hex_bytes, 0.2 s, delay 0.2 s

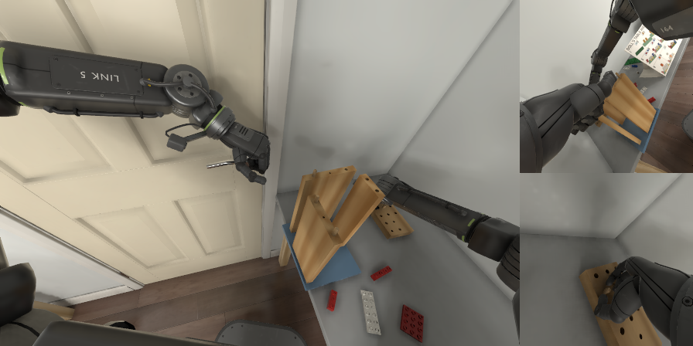R 433 613 413, 0 100 0, 73 0 68, 10, tips 14 24 91, 14 55 91, 5 37 62, -9 33 55, -18 33 50. L -4 293 264, 19 98 -6, -94 20 28, 0, tips 61 -72 58, 17 -35 53, 4 -34 53, -8 -31 49, -18 -31 46. Base. Camera 1399, 0 73 68, 100 0 0

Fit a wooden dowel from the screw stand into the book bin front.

800800800800800800FBD8008008008057D2802800800800800800800800800800800800800800800800FFF800800800800800800800800800800800800800800800800800800
